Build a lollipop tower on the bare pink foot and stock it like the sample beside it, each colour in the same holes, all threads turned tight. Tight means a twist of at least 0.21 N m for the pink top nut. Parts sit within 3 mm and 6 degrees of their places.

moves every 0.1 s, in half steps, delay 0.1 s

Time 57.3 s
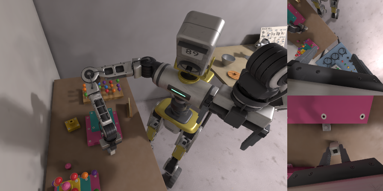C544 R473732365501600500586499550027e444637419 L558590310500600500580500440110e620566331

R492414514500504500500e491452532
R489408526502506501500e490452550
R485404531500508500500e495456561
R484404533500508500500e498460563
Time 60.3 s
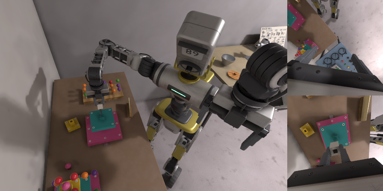C544 R453681405500600501596500529027e455630477 L558590310500600500580500440110e620566331

R500566500
R500570500
R500564500
R500546500
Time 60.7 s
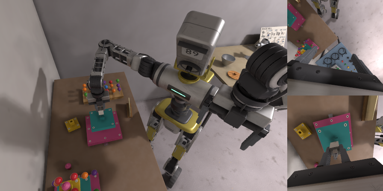C544 R453694405500600501596500529027e455631476 L558590310500600500580500440110e620566331

R500528500
R500512500
R500504500
hold
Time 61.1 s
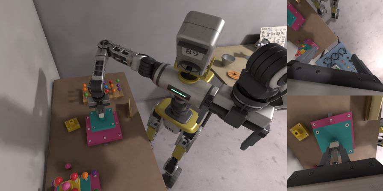C544 R453698405500600500596500529027e455631476 L558590310500600500580500440110e620566331

hold
R500500500500502500519
hold
hold
hold
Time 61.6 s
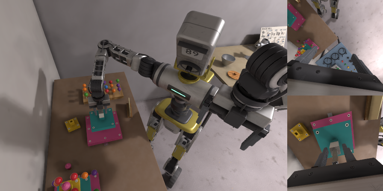C544 R453698405500600500596500529046e455631476 L558590310500600500580500440110e620566331

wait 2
R500466500
R500434504500498500500
R491430525500496500500
R480446551500494500500e540528546
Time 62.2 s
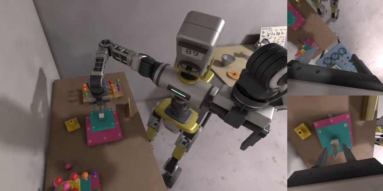C544 R452687407500600500595500530046e457631479 L558590310500600500580500440110e620566331

R471480576500492500500e557544559
R463510590500492500500e569548562
R453528591501490498500e566536553
R441534579501488498500e549522535
